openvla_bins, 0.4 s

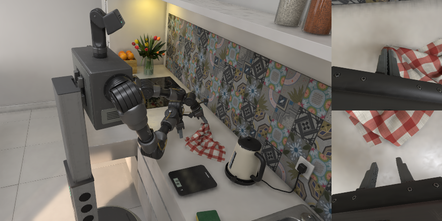R 90 147 1543, 16 82 56, 23 52 -82, 42. L 278 77 1708, 56 73 40, -2 49 -87, 2. Base. Camera 1323, 6 -87 -50

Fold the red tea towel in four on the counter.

135 123 140 129 163 152 97 128 128 128 126 142 133 0 128 128 128
